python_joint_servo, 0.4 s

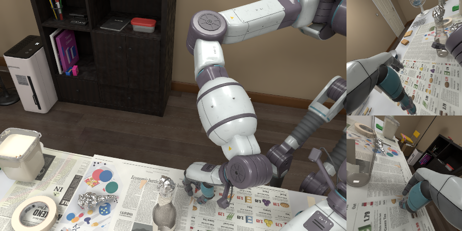R joints 114 15 -110 86 67 -103 153, 748 -40 22, 2 -3 -100, 19 -98 3, 6, tips 21 39 153, 23 77 155, 9 54 89. L joints 60 18 -7 112 17 -102 13, 764 248 175, 0 0 -100, -100 0 0, 119, tips 21 13 152, 30 -130 154, 6 -130 154. Torso joints 405. Camera 1120 289 766, -47 -60 -65, -81 58 5
right.servo_j([1.988, 0.264, -1.920, 1.501, 1.176, -1.793, 2.675])
right.gripper.move(0.006)
right.move_thumb(0.021, 0.039, 0.153)
right.move_index(0.023, 0.077, 0.155)
right.move_middle(0.009, 0.054, 0.089)
left.servo_j([1.049, 0.314, -0.115, 1.949, 0.303, -1.783, 0.222])
left.gripper.move(0.119)
left.move_thumb(0.021, 0.013, 0.152)
left.move_index(0.030, -0.130, 0.154)
left.move_middle(0.006, -0.130, 0.154)
torso.move(0.405)

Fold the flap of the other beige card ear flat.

right.servo_j([1.988, 0.227, -1.942, 1.475, 1.165, -1.836, 2.683])
right.gripper.move(0.004)
right.move_thumb(0.021, 0.040, 0.153)
right.move_index(0.023, 0.076, 0.154)
right.move_middle(0.009, 0.054, 0.088)
left.servo_j([1.050, 0.314, -0.115, 1.947, 0.303, -1.782, 0.222])
